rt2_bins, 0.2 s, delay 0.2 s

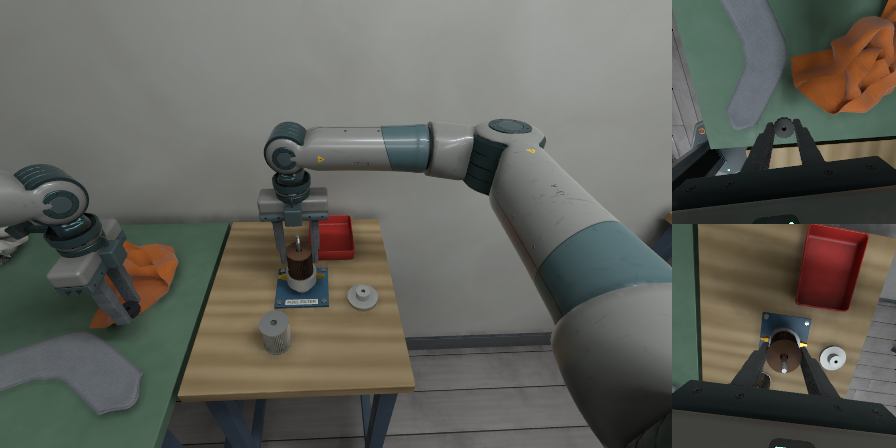R 629 -147 109, 0 0 -100, -34 -94 0, 56. L 625 194 104, 0 0 -100, 96 -28 0, 36. Base. Head -22 39. Camera 136 -32 616, 71 -29 -64, -38 -93 0

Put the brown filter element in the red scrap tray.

0 128 128 152 128 128 128 153 128 128 128 128 128 128 204 128 128 128 128 128
